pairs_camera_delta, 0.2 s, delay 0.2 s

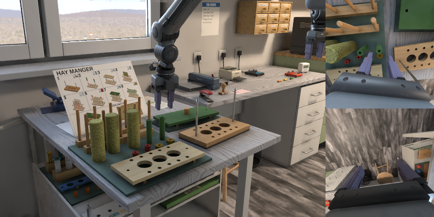R 759 -265 1525, 0 95 30, -82 18 -55, 94. L 5 -12 1179, -4 91 41, 92 -13 37, 41. Base. Camera 1253, 0 -95 -30

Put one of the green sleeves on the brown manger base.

R: position x=+0 y=+0 z=+0 | L: position x=-5 y=+2 z=+6 rotation rx=-6.1 ry=-0.2 rz=-2.4 | base forward=+0 left=+0 turn_left=+0.0
